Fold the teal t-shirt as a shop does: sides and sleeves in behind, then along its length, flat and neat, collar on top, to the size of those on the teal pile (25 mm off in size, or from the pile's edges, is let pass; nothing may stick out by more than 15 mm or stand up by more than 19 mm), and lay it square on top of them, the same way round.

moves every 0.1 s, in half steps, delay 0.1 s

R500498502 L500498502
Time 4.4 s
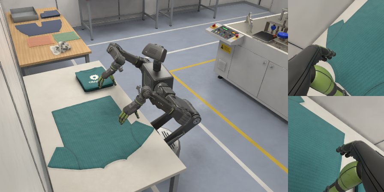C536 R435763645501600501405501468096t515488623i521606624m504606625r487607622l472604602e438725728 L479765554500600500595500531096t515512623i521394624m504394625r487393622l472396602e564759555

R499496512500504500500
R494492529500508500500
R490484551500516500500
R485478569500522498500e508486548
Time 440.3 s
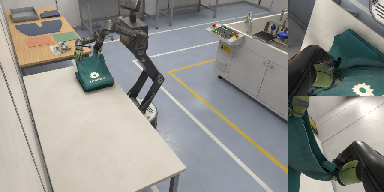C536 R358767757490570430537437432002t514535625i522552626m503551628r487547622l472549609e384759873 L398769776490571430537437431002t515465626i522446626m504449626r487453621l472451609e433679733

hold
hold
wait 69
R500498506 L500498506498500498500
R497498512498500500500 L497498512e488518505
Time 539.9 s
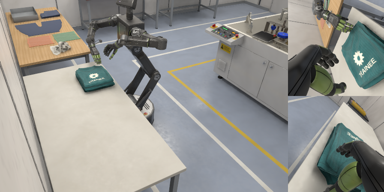C536 R392795803513598484546480413096t515488623i521606624m504607625r488607621l472604602e371741905 L429743727450583474546500411050t515485624i521421625m504421625r488420621l472418609e536705713

R548488496490500497500
R549492490490500497500
R547494482488500497500
R544500475488500497500
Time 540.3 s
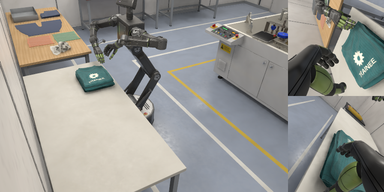C536 R402793802515596478544473414096t515488623i521606624m504607625r488607621l472604602e372742906 L429743727450582474546500411050t515485624i521421625m504421625r488420621l472418609e536705713

R540504471488500497500
R538508467488500497500e500524474
R533512465490502497500
R525518464492502497500
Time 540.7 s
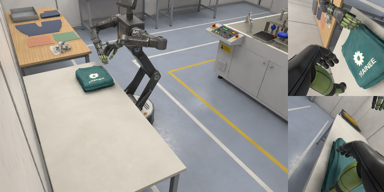C536 R411793795517594469543465417096t515488623i521606624m504607625r488607621l472604602e373748902 L429743727450582474546500411050t515485624i521421625m504421625r488420621l472418609e536705713

R517522465492500497500
R512524475
R507522487
R502512498
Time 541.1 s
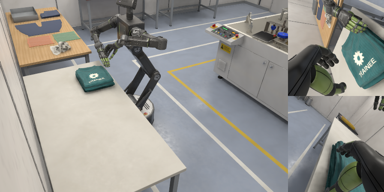C536 R415798787519591464542460419096t515488623i521606624m504607625r488607621l472604602e374754895 L429743727450582474546500411050t515485624i521421625m504421625r488420621l472418609e536705713

R500502502
hold
hold
hold
hold
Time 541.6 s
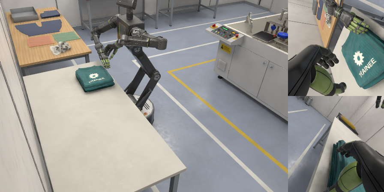C536 R416800786519591464542459419096t515488623i521606624m504607625r488607621l472604602e375756894 L429743727450582474546500411050t515485624i521421625m504421625r488420621l472418609e536705713

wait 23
R498498502
R496498500
R492498499
R490498497
R490498497
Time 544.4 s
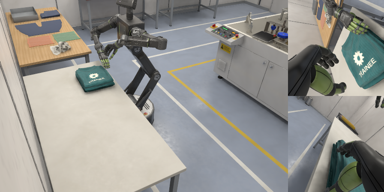C536 R415800786519591464542460419096t515488623i521606624m504607625r488607621l472604602e374755894 L429743727450582474546500411050t515485624i521421625m504421625r488420621l472418609e536705713

R492498499
R492498499
R490498499
R490498497
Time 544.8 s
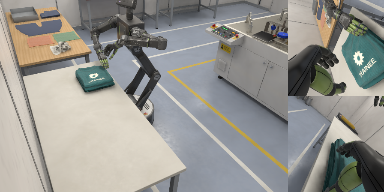C536 R413800785519591464542459419096t515488623i521606624m504607625r488607621l472604602e374755893 L429743727450582474546500411050t515485624i521421625m504421625r488420621l472418609e536705713

R490498497
R492498499498500502500
R496498500e496492498
R498498502
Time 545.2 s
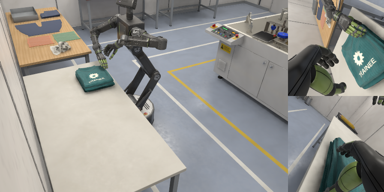C536 R410800784519591464542459419096t515488623i521606624m504607625r488607621l472604602e373754893 L429743727450582474546500411050t515485624i521421625m504421625r488420621l472418609e536705713

hold
hold
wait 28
R502498502
R513498507
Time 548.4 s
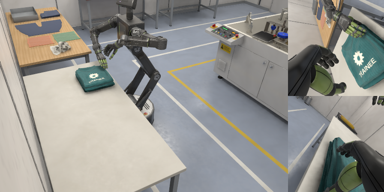C536 R410800784518591464542459419096t515488623i521606624m504607625r488607621l472604602e373753892 L429743727450582474546500411050t515485624i521421625m504421625r488420621l472418609e536704713

R521496512
R520488525502500500500
R513476533504500502500
R503464536502500504500
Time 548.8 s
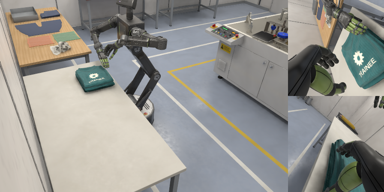C536 R414798787518592465542460419096t515488623i521606624m504607625r488607621l472604602e374754895 L429743727450583474546500411050t515485624i521421625m504421625r488420621l472418609e536704713

R495458535502500504500
R486456533504500506500
R482456531505500510500e488458525
R476456526505500512500e487458519
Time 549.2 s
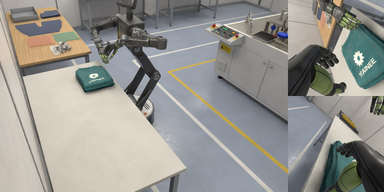C536 R411789794514593467544464417096t515488623i521606624m504607625r488607621l472604602e373748901 L429743727450582474546500411050t515485624i521421625m504421625r488420621l472418609e536704713

R470458522505500510500
R467458521505500508500
R465460521505498508500
R463460521505498508500
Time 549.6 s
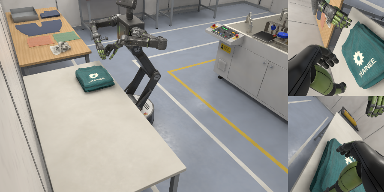C536 R404781799507595470546471416096t515488623i521606624m504607625r488607621l472604602e371740906 L429743727450582474546500411050t515485624i521421625m504421625r488420621l472418609e536705713

R463460519502500506500
R465462519502500506500
R463462519504500506500
R463460519504500506500
